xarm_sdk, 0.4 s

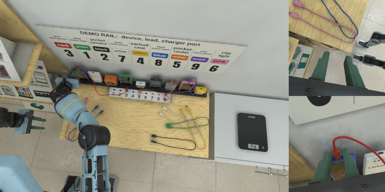R 733 55 182, 91 1 -42, 1 -100 0, 23. L 417 159 158, 6 -40 -91, -99 -14 0, 30. Base. Camera 341 -389 1123, 30 4 -95, 13 -99 0
right.set_servo_cartesian([733.0, 54.8, 181.7, 179.6, -65.4, 0.9])
right.set_gripper_position(180)
left.set_servo_cartesian([417.3, 158.8, 158.0, -179.8, -24.0, -81.8])
left.set_gripper_position(235)
base.move(0.0, 0.0, 0.0)

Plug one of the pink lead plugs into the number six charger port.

right.set_servo_cartesian([707.3, 50.3, 189.8, 182.0, -65.3, -1.8])
left.set_servo_cartesian([417.3, 158.8, 157.8, -179.8, -24.0, -81.8])
